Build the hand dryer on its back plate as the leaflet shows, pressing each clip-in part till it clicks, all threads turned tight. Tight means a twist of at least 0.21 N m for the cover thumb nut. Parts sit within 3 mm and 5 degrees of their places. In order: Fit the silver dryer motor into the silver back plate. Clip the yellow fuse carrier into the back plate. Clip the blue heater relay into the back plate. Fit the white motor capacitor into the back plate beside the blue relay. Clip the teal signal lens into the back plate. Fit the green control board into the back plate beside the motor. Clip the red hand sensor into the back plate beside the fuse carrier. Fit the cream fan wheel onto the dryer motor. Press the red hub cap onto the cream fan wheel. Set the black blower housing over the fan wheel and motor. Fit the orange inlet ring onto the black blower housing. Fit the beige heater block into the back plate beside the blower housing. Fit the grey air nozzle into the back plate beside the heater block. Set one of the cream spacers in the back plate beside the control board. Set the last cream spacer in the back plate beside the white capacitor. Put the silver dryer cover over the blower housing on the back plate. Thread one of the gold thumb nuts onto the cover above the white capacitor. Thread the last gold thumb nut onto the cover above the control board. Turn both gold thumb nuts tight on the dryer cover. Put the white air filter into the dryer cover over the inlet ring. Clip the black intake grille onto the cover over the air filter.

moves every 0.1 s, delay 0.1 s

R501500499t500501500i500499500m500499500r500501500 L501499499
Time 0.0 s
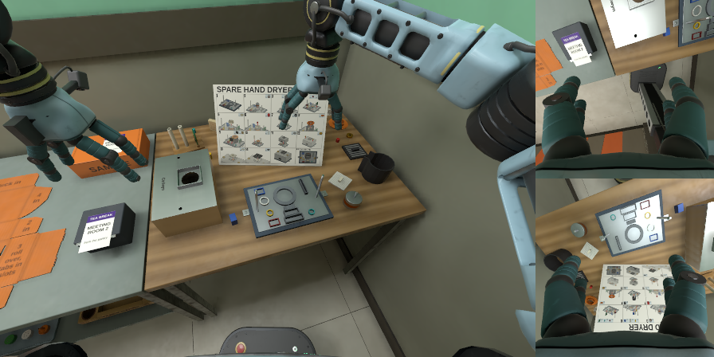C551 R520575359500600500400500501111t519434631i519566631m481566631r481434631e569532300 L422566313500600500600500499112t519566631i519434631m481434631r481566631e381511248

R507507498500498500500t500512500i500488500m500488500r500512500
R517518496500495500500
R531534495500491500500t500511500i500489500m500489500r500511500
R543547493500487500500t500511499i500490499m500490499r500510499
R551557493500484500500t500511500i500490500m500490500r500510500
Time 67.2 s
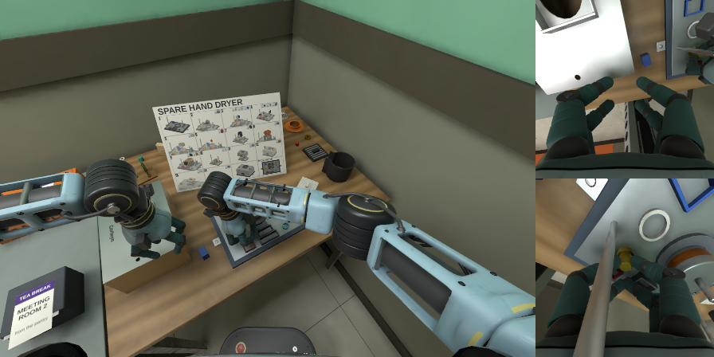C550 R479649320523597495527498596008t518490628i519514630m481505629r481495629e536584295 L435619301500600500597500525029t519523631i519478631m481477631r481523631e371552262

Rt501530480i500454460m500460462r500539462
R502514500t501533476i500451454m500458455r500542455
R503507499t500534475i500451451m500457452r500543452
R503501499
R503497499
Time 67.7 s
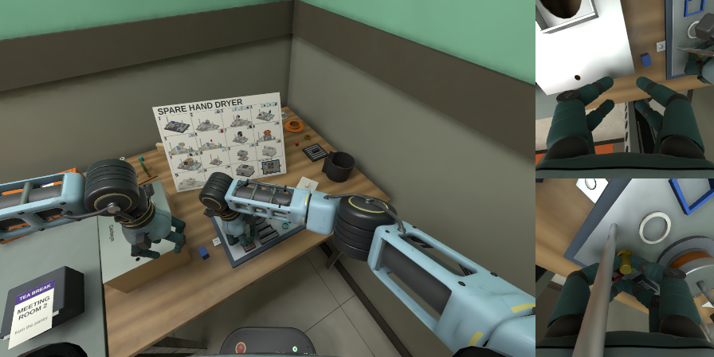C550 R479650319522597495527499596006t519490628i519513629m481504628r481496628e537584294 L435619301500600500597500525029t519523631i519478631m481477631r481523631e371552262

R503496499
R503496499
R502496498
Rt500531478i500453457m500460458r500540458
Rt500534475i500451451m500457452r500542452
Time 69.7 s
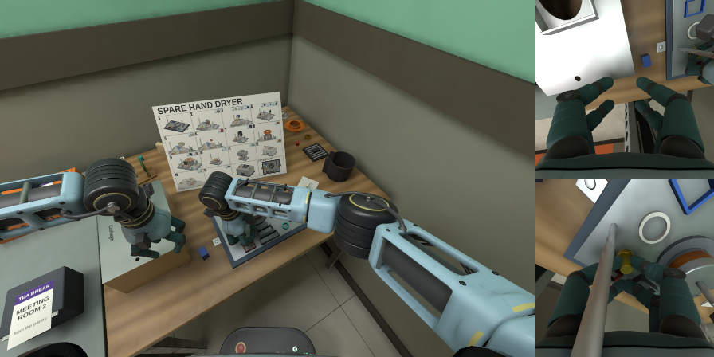C550 R479649319523597495527499596006t519491627i519513630m481504628r481496628e537583294 L436619300500600500597500525029t519523631i519478631m481477631r481523631e372552261

hold
hold
hold
R502494499
R502488499
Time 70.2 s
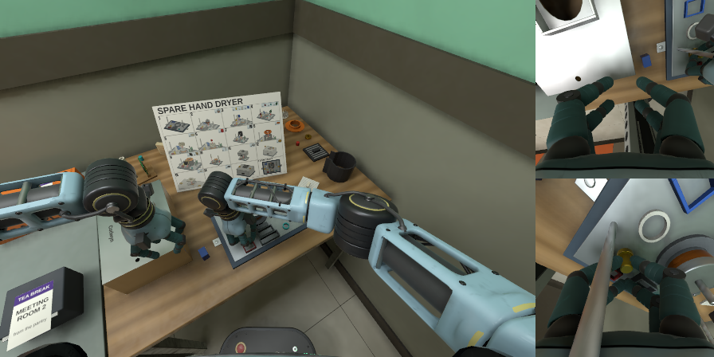C551 R480649319524597494527499596006t519491627i519513630m481504628r481496628e537583294 L436619300500600500597500525029t519523631i519478631m481477631r481523631e372552260

R501482499
R501479499
R501479498t499530480i500453459m500460460r500540460
R501482499t499526485i500458468m500464469r500536469
R501487499t499521489i500463476m500470477r500530477
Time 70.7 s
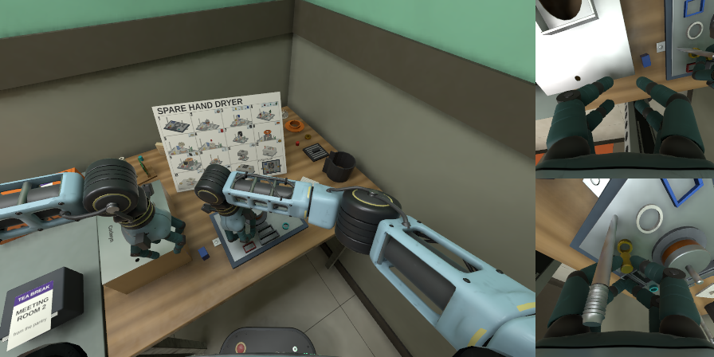C551 R479642319524597495526499596007t519491628i519514630m481505629r481496628e538581296 L436619300500600500597500525029t519523631i519478631m481477631r481523631e372552261

Rt500516493i500470483m500476484r500524484
Ri500471484m500477485r500523485
hold
hold
R510490501498493496500
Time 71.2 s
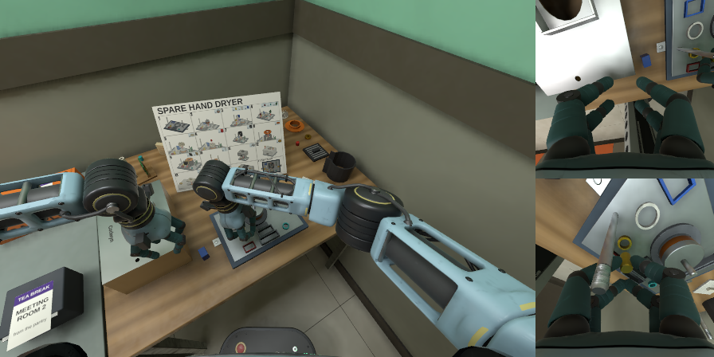C551 R480640319524597495527499596008t519490629i519514630m481505629r481495629e538580296 L436619300500600500597500525029t519523631i519478631m481477631r481523631e372552260

R521481504497485492500e505481510
R537473509497474485500e511464517
R550472512499465479500t500518491i500468481m500474482r500526482e514448521
R560480514501459475500t500522487i500463475m500469476r500531476e517445519
R565489514503457473500t500526484i500458469m500465470r500535470e519449514
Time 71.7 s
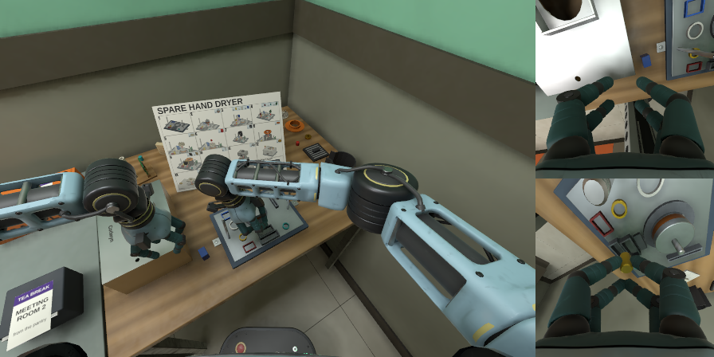C551 R493631322543590505492498600007t519490629i519514630m481505629r481495629e543567302 L436619300500600500597500525029t519523631i519478631m481477631r481523631e372552260

R568500514506456472500t500529481i500455463m500462465r500538465e519456510
R569506513510455473500t500531477i500452456m500459458r500541458e522465506
R569511513513455474500t500534474i500451450m500457452r500543452e527475504 Le500501501
R569512513516455477500e531483502
R570514513519455479500
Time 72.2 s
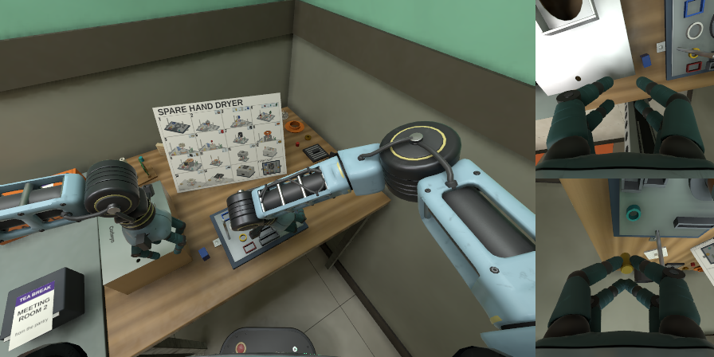C551 R520634329556567549435499576000t518497625i519506627m481505629r481496628e553554305 L436619300500600500597500526029t519523631i519478631m481477631r481523631e372552261

R569513513521455482500t500526480i500458456m500457451r500543451e541494498 Le500502500
R567513512522456486500e559510492
R561513510521459490500t500492507i500503504m500500503r500499503e591533476
R544509505515470494500e579533474
R526505500t500495505i500501503r500500502e553523479
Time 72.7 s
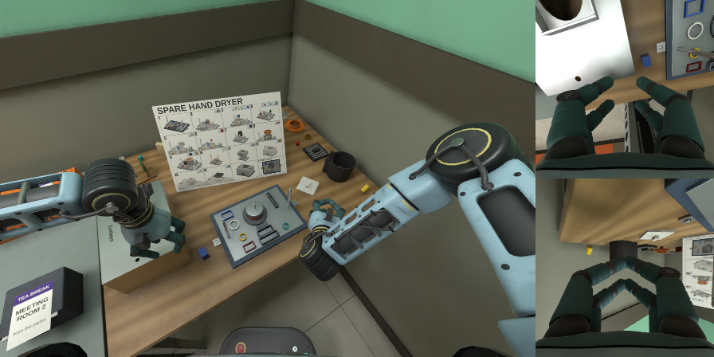C551 R544637336526539588404499529000t518493629i519508630m481506631r481494631e578558300 L436619300500600500597500525029t519523631i519478631m481477631r481523631e371552260

R511501498505493498500t500501502i500497501
Rt500504500i500496500m500497499r500503499
Rt500504499i500495498m500492497r500507497
Rt500519489i500471481m500468479r500532480
Rt500522487i500467477m500466476r500535476
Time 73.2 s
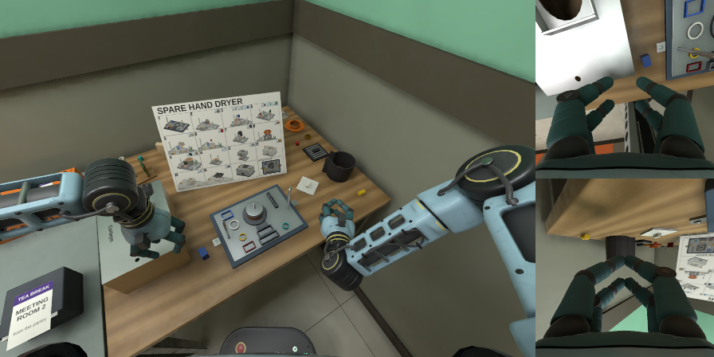C551 R546638336522535591403500523000t518494631i519505631m481505632r481494631e583561297 L436619300500600500597500525029t519523631i519478631m481477631r481523631e372552260

Rt500514492i500477486m500475484r500526484
Rt500508495i500485491m500483489r500517490
R506500504495504501500t500504497i500490494m500488492r500511493e510499495
R514502511489509503500t500493499i500504498m500503497r500497497e525499487
R527504522480517506500t500483501i500518501m500517500r500483500e539498478
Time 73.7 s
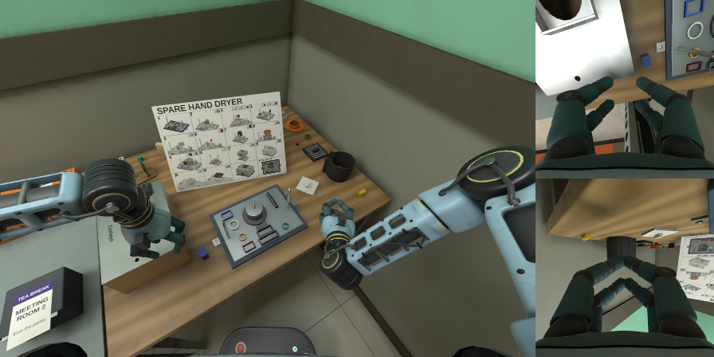C551 R548638337524539589404500527000t518492630i519505630m481506630r481494630e586560296 L436619300500600500597500525029t519523631i519478631m481477631r481523631e371552260

R539505530472523511500t500482502i500521502m500520501r500480501e543499472
R547506537468527515500i500517501m500516501e540497472
R550506539467529519500t500495500i500508500r500492500e527495480
R551506540468530523500
R551506541469531526500t500501500m500501500
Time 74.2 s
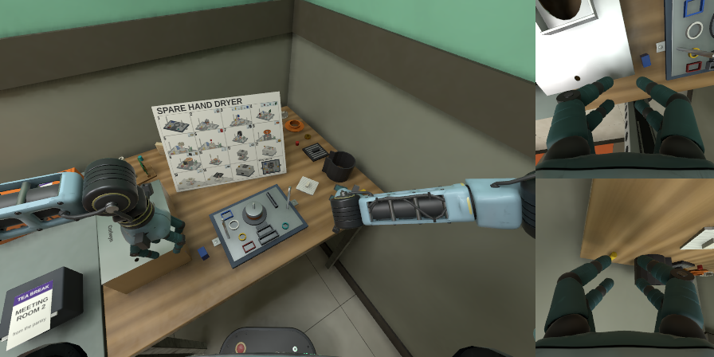C551 R566642351540575553419501559033t518475631i519525631m481525631r481475631e599559287 L435618300500600500597500525029t519523631i519478631m481477631r481523631e371552260

R548506539473530528500i500499500m500499500
R545505536476528528500r500501500
R538504530482523525500
R530503523487518520500
R519502514493512513500t500501500m500499500
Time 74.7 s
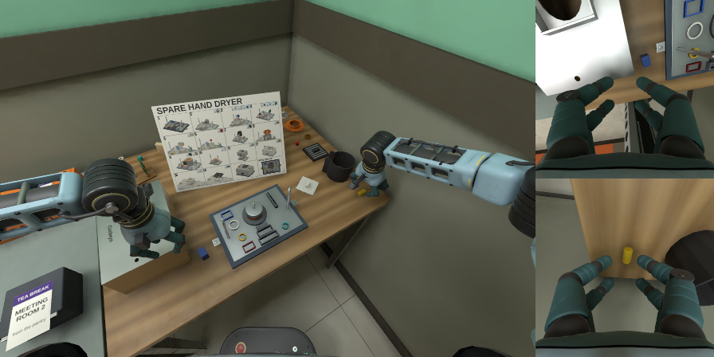C551 R582645364520597513446501584031t518476631i519524631m481524631r481476631e595561290 L435618300500600500597500525029t519523631i519478631m481477631r481523631e371552260

R510501506
R504500501499503503500
hold
hold
hold
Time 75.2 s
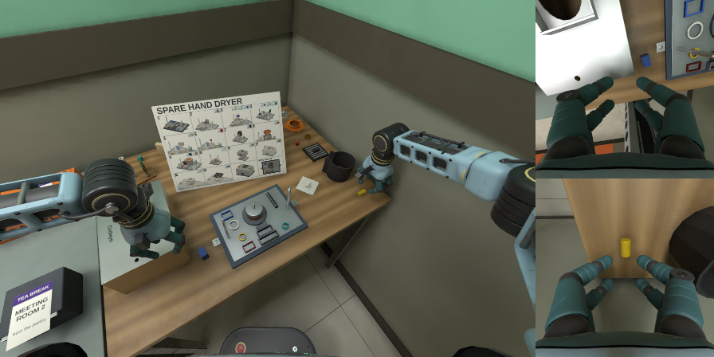C551 R585645365515599508451500587030t518477631i519524631m481523631r481476631e593563291 L435618300500600500597500525029t519523631i519478631m481477631r481523631e371552260

R499509500
R499518500501500499500
R499524500
R499524500
R499517499
R499509499
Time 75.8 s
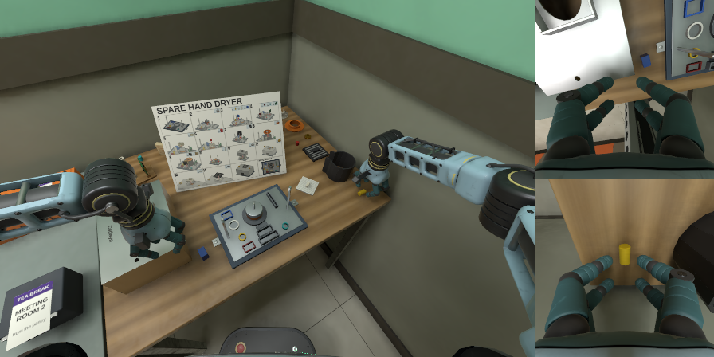C551 R585653366515598509451500587030t518477631i519524631m481523631r481476631e590567292 L435618300500600500597500525029t519523631i519478631m481477631r481523631e371552260

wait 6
R499500499
hold
hold
R500500499
hold
hold
hold
hold
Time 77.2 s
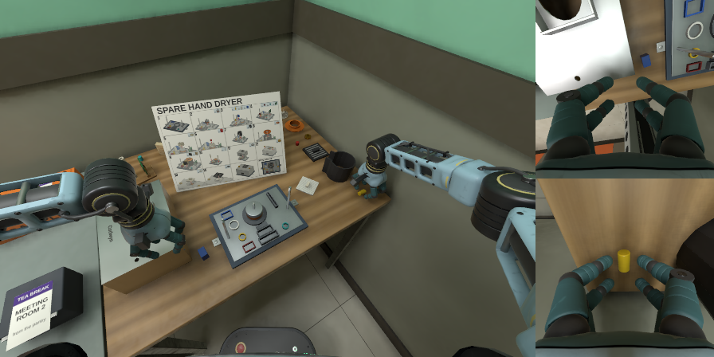C551 R584654366515598509451500587030t519477630i519523631m481523631r481476631e589568292 L435618300500600500597500525029t519523631i519478631m481477631r481523631e371552260

hold
Rt501500499
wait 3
Rt499503500i500495499m500494499r500505499
Rt499506499i500489497m500489497r500511497
Rt499510497i500484495m500484494r500516495
Rt500509497i500485495m500485495r500515495
Rt500500502i500501503m500501503r500499503
R500500499t500495502i500508503m500504504r500497504
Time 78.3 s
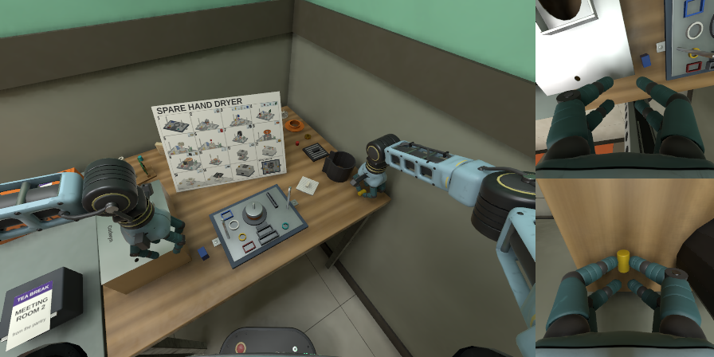C551 R584654366516598509451500587011t518484629i519512628m481508626r481491626e589568292 L435618300500600500597500525029t519523631i519478631m481477631r481523631e371552260

Rt500495502m500503504r500497504
R500501499m500499502r500501502
Rt500500501i500499500m500500501r500501500
Rt500505499i500492498m500494497r500506497
Rt500509497i500485495m500488494r500512494
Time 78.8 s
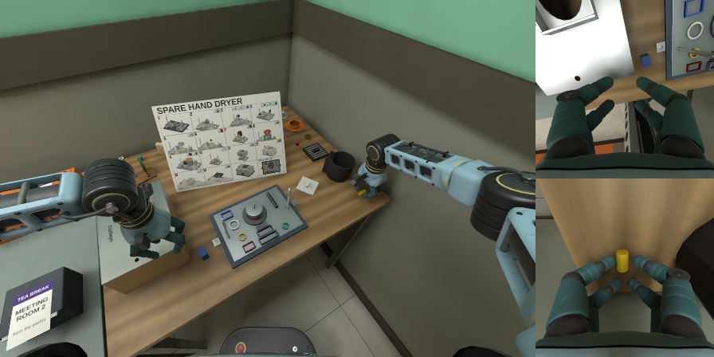C551 R584654366516598509451500587020t518481631i519518630m481511631r481488631e589568293 L435619300500600500597500525029t519523631i519478631m481477631r481523631e371552260

Rt500511496i500484494m500486493r500514493
Rr500511495
Ri500488496
hold
hold
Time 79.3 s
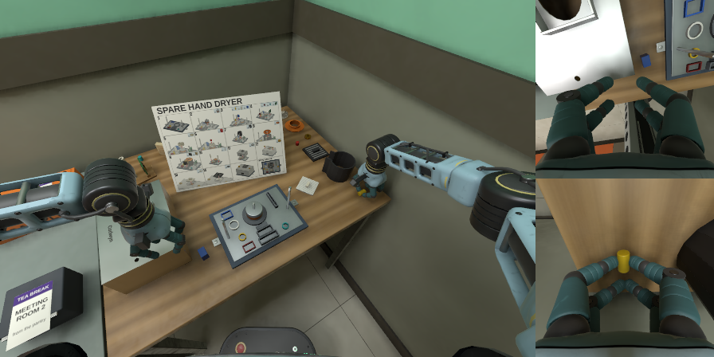C551 R584655366515598509451500587010t518485629i519512629m481506628r481494628e589568292 L435618300500600500597500525029t519523631i519478631m481477631r481523631e371552260

R500486498501498498500
R499474496503495495500
R498469492508489488500t500506498i500490496m500493497r500507497
R496472487513482482500t500505499i500492497m500494498r500505498
R495478483519474476500t500506499i500490496m500493497r500507497
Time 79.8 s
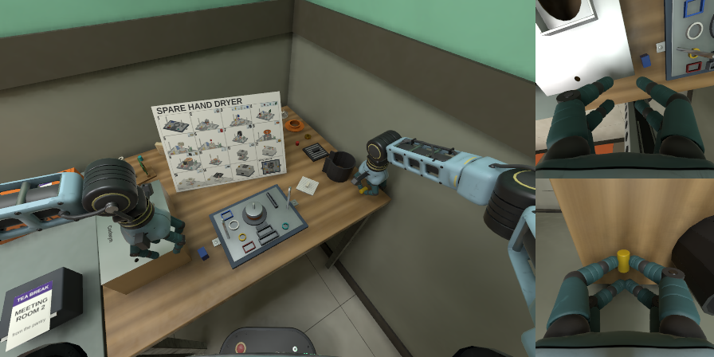C551 R584648365522596515445500583010t518485629i519512630m481506628r481494628e595562289 L435618300500600500597500525029t519523631i519478631m481477631r481523631e371552260

R494481480524469473500t500507498i500488495m500491496r500509496
R493484479529466474500t500508497m500490495
R492484478533465476500t500509497i500487494m500489495r500510495
R492484478536465479500
R492484478538464483500t500508497
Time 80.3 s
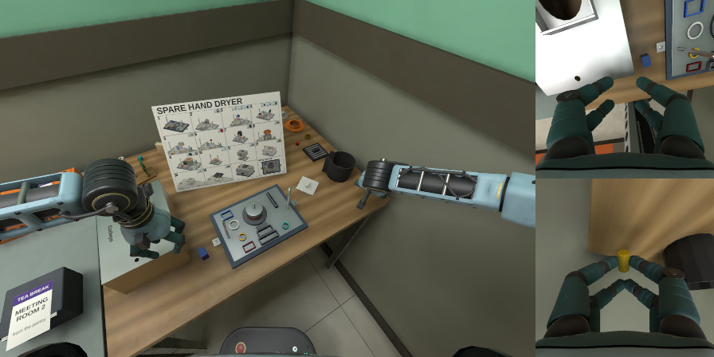C551 R583640359537572559415500553010t518486630i519512630m481506629r481494628e608559278 L435618300500600500597500525029t519523631i519478631m481477631r481523631e371552260

R492484478540464486500
R494485479541464490500
R494486479540466493500e514518465
R496488481538468496500e508518474
R496491483531472499500
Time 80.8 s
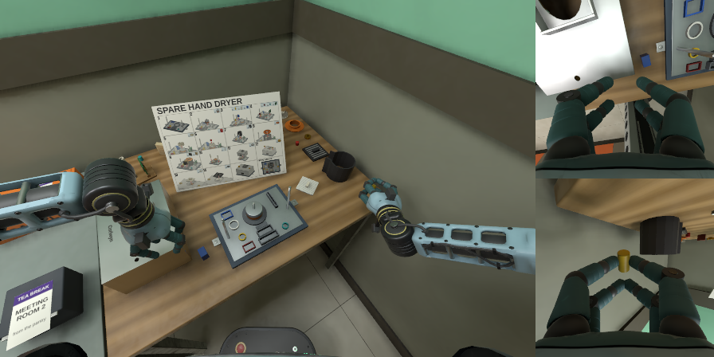C550 R580632353508523597400499508010t518486630i519512630m481505629r481494628e615565263 L435618300500600500597500525029t519523631i519478631m481477631r481523631e371552261

R497494487524478500500
R498497491514486501500
hold
R499499497503497500500t500505499i500491497m500494498r500506498
R500499499t500502500i500495499m500498500r500502500
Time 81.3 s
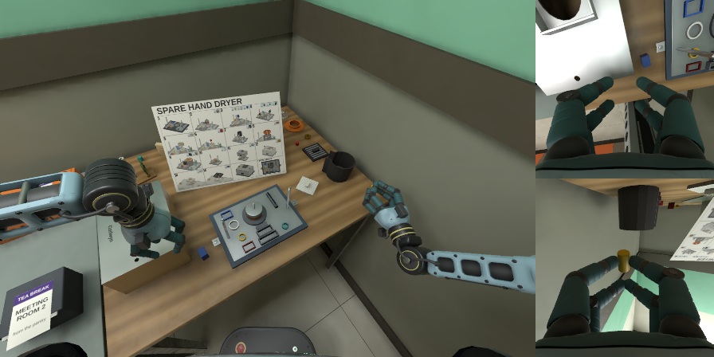C551 R578630349485497599401500484010t518486630i519512630m481506629r481494628e615568261 L435619300500600500597500525029t519523631i519478631m481477631r481523631e371552260

hold
Ri500495498m500498499
R500505499t500504499i500493498m500496499r500504499
R500513499
R500522499
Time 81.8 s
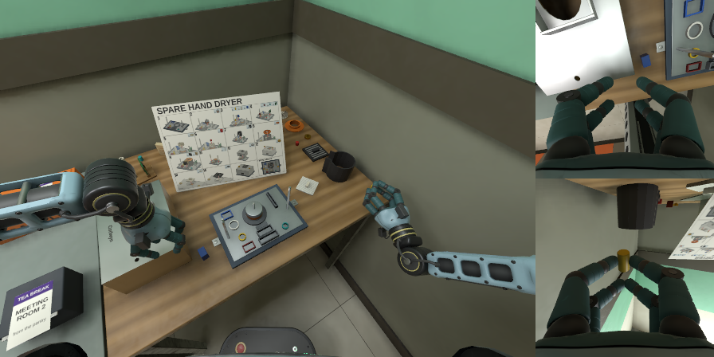C550 R578630349484496599401500484011t518485631i519512630m481506630r481493630e614569262 L435619300500600500597500525029t519523631i519478631m481477631r481523631e371552261

R500529499
R500531499
R499532499
R500531499t500505498i500492496m500495497r500506497
R500529499i500493497r500505498
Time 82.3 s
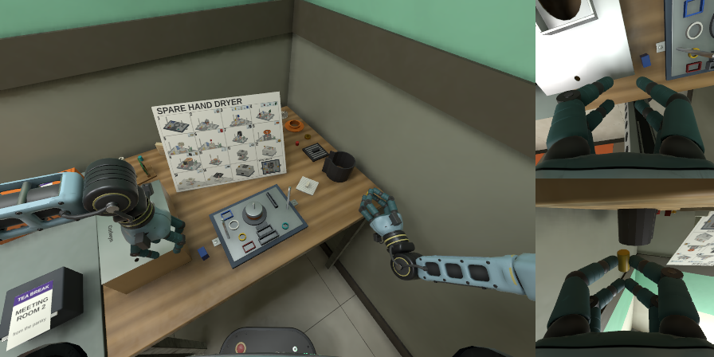C551 R578642349484496599401500484011t518485631i519512631m481506630r481493630e609577267 L435619300500600500597500525029t519523631i519478631m481477631r481523631e371552260

R500522499t500506498i500491496m500494497r500506497
R499513499t500505499i500493497m500496498r500505498
Rt500504499r500504498
R500501499
hold
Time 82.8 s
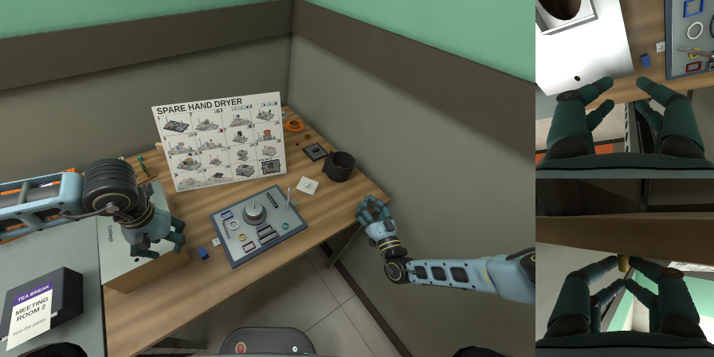C551 R578649349484496599401500484011t518485631i519512630m481506630r481494630e606582268 L435619300500600500597500525029t519523631i519478631m481477631r481523631e371552260

hold
R500500499
R500502499
R500504499
R500506499
R500507499
R500506499
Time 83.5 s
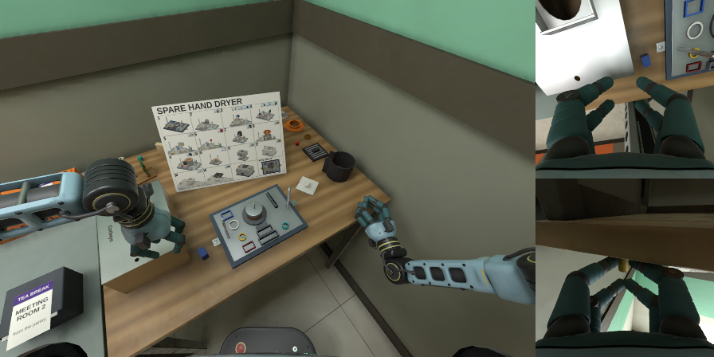C551 R578651349484496599401500484011t518485631i519512630m481506630r481494629e605583269 L435619300500600500597500525029t519523631i519478631m481477631r481523631e371552260

hold
hold
R500499500t500506498i500491496m500494497r500506497
hold
hold
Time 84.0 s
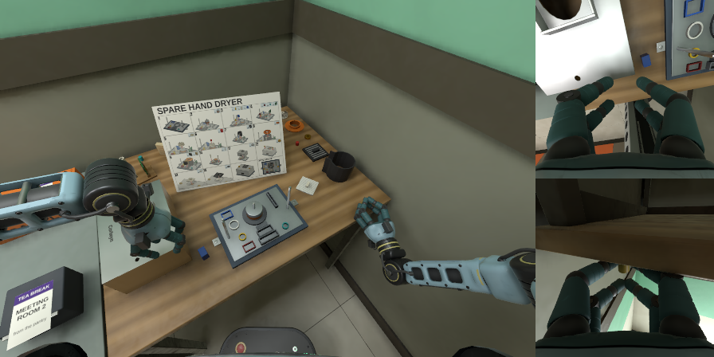C550 R578651349484496599401500484011t518485631i519512630m481506629r481494629e605583269 L435619300500600500597500525029t519523631i519478631m481477631r481523631e371552261

hold
hold
hold
Rt500503499i500495498m500497499r500503499
Rt500501500i500499500m500499500r500501500
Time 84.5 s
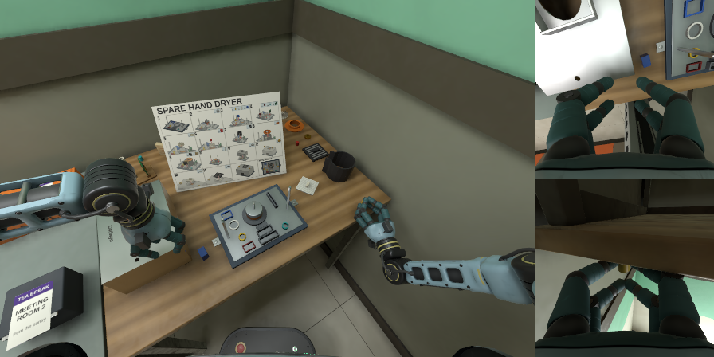C550 R578651349484496599401500484011t518485631i519512630m481506629r481494629e605583269 L435619300500600500597500525029t519523631i519478631m481477631r481523631e371552261

Rt500498500i500502500m500502500r500498500
Rt500496500i500504500m500504500r500496500
Rt500491500i500508500m500512500r500488500
Ri500508500m500513501r500487501
Rt500497500m500511501
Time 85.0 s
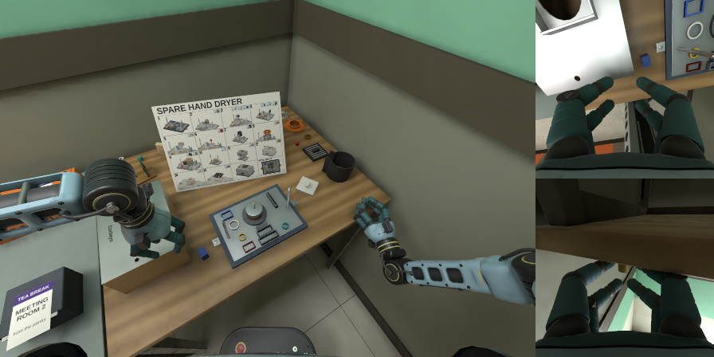C551 R578651349484496599401500484026t518477631i519519631m481516630r481484630e605583269 L435619300500600500597500525029t519523631i519478631m481477631r481523631e371552260

Rr500494501
Rr500497501
R499499499m500502500
R499498499
Rr500499500
R501498495
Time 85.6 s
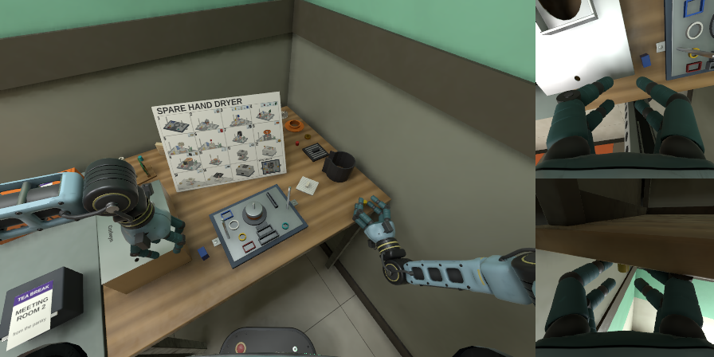C551 R578651349484496599401500484028t518477631i519522631m481522631r481478631e605583269 L435619300500600500597500525029t519523631i519478631m481477631r481523631e371552260

R503497486
R504492479
R503482479
R502471485
R501463491
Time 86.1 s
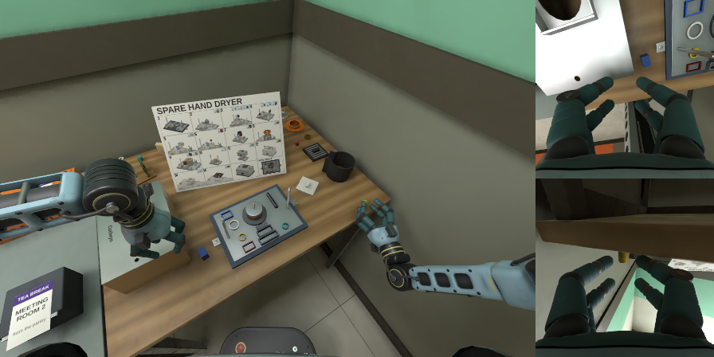C551 R579648343484497599401500484028t518477631i519522631m481522631r481478631e609579265 L435619300500600500597500525029t519523631i519478631m481477631r481523631e371552260

R500460495
R500458498
R499460499
R500463499
R499470499
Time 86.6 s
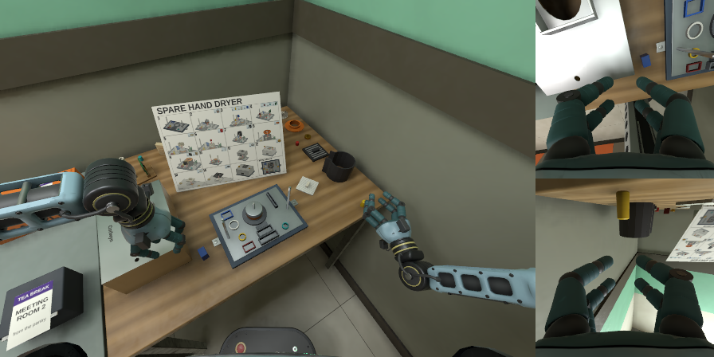C550 R579633342484497599401500484028t518477631i519522631m481522631r481478631e617569257 L435619300500600500597500525029t519523631i519478631m481477631r481523631e371552261

R500480499
hold
hold
hold
hold
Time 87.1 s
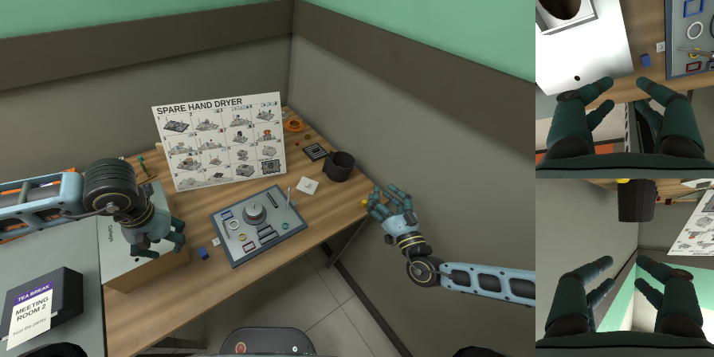C550 R579626342484497599401500484028t518477631i519522631m481522631r481478631e618566254 L435619300500600500597500525029t519523631i519478631m481477631r481523631e371552261

R500502502492501498500t501495500i500505500m500505500r500495500
R500506505482503497500
R500509509469504495500
R499512511460505495500
R498512511456504495500r500499500
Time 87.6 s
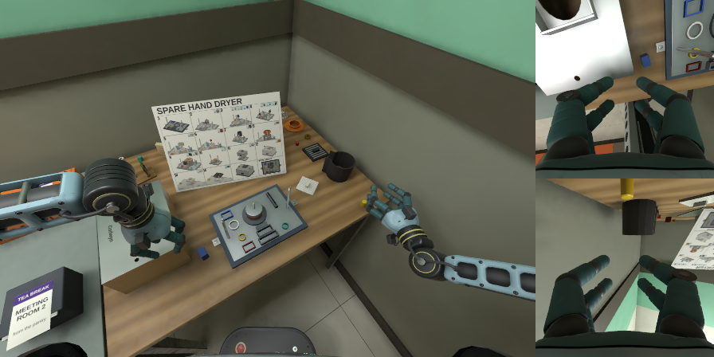C550 R580630345490523597401501489038t519473631i519527631m481527631r481473631e620562251 L435619300500600500597500525029t519523631i519478631m481477631r481523631e371552261

R495512511457503497500e501482508
R494511511458503498500
R494512512458503498500
R497513512457504498500
R498515513454504498500e478487554
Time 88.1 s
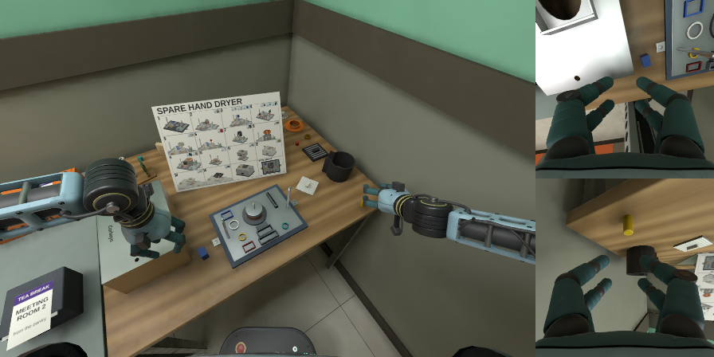C550 R580637350497573569400501494038t519472631i519527631m481527631r481473631e618555259 L435619300500600500597500525029t519523631i519478631m481477631r481523631e371552261

R498515514451505498500e469492562
R496515514451505499500e460499565
R493514512455504500500e453505564
R493511509463503501500e454510554
R494508506473502502500e461512540
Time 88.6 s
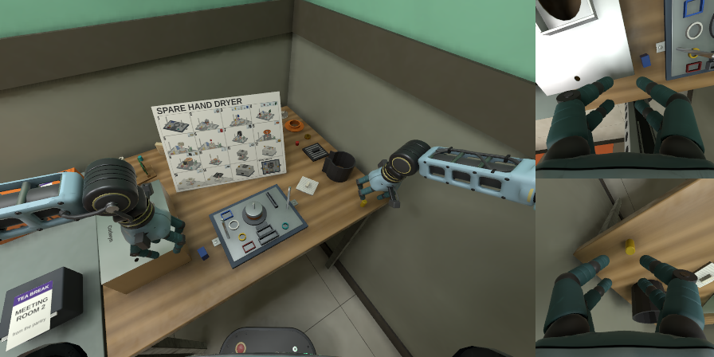C551 R580643354501599514400501500038t519472631i519527631m481527631r481473631e604554282 L435619300500600500597500525029t519523631i519478631m481477631r481523631e371552260

R496504503484502501500e473509525
R498502500
hold
hold
R500500499500500500500
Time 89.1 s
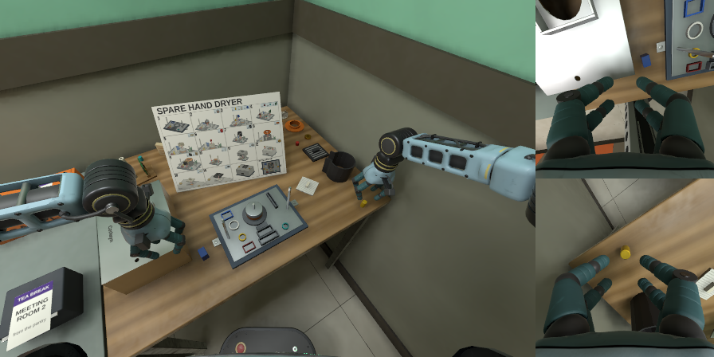C551 R579645355500600500400500502038t519472631i519527631m481527631r481473631e598556288 L435619300500600500597500525029t519523631i519478631m481477631r481523631e371552260

hold
hold
R500500499
R500508499
R499516499
R499521499
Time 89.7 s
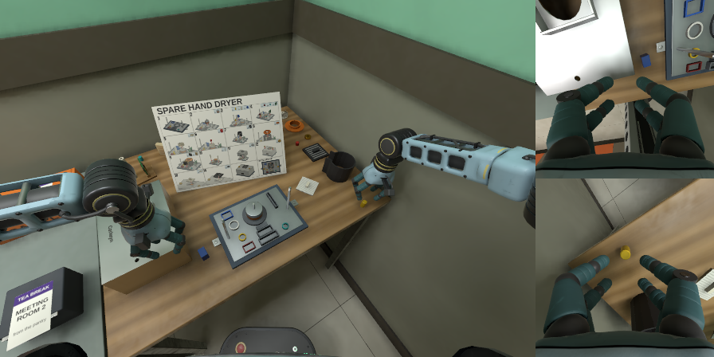C551 R579647355500600500400500501038t519472631i519527631m481527631r481473631e597557289 L435619300500600500597500525029t519523631i519478631m481477631r481523631e371552260

R499519500
R499513499
hold
hold
hold
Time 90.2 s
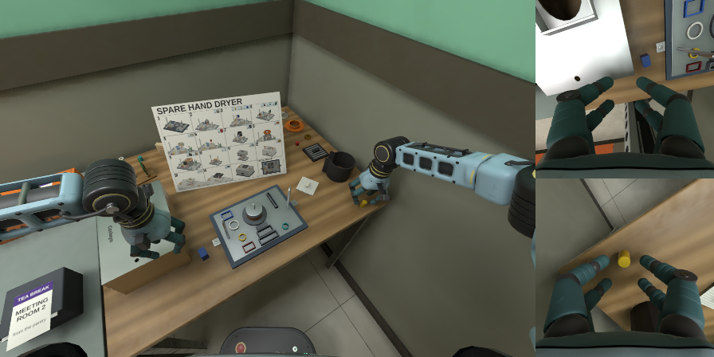C551 R578652355500600500400500502038t519472631i519527631m481527631r481473631e595560290 L435619300500600500597500525029t519523631i519478631m481477631r481523631e371552260

hold
Rt500505500i500496500m500496500r500505500
hold
Rt500505500m500496500r500505500
Rt500505500i500496500m500496500r500505500
Rt500505500i500496500m500496500r500505500
